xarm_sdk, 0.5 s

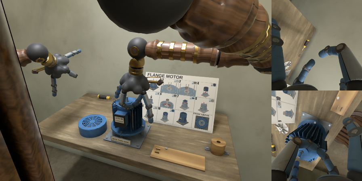R 493 -35 192, 10 16 -98, -92 40 -3, 3, tips 0 -10 163, 116 0 176, 0 13 162, -116 0 177. L 581 409 290, 78 26 -57, -6 94 34, 24, tips 0 22 163, 144 0 160, 0 -22 163, -146 0 157. Base. Camera -138 -316 569, 85 35 -39, 37 -93 -2
right.set_servo_cartesian([492.5, -35.1, 192.4, -178.2, 10.9, -113.3])
right.set_gripper_position(14)
right.move_thumb(0.0, -9.8, 162.8)
right.move_index(115.8, 0.0, 176.4)
right.move_middle(0.0, 13.0, 161.7)
right.move_ring(-115.6, 0.1, 176.6)
left.set_servo_cartesian([581.2, 409.5, 289.6, 149.0, 48.0, 159.8])
left.set_gripper_position(106)
left.move_thumb(0.0, 21.8, 163.0)
left.move_index(143.5, 0.0, 159.8)
left.move_middle(-0.2, -22.1, 162.8)
left.move_ring(-146.0, -0.1, 157.4)
base.move(0.0, 0.0, 0.0)

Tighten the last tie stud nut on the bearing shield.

right.set_servo_cartesian([492.2, -34.4, 191.8, -178.2, 11.0, -113.2])
right.set_gripper_position(90)
right.move_thumb(0.0, -22.1, 162.8)
right.move_index(129.8, 0.0, 169.4)
right.move_middle(0.0, 22.3, 162.6)
right.move_ring(-129.6, 0.1, 169.6)
left.set_servo_cartesian([581.2, 409.5, 289.5, 148.9, 48.0, 159.8])
left.set_gripper_position(107)
left.move_thumb(0.0, 21.8, 163.1)
left.move_index(146.4, 0.0, 157.0)
left.move_middle(-0.6, -22.4, 162.8)
left.move_ring(-146.1, -0.1, 157.4)
base.move(0.0, -0.1, 0.0)
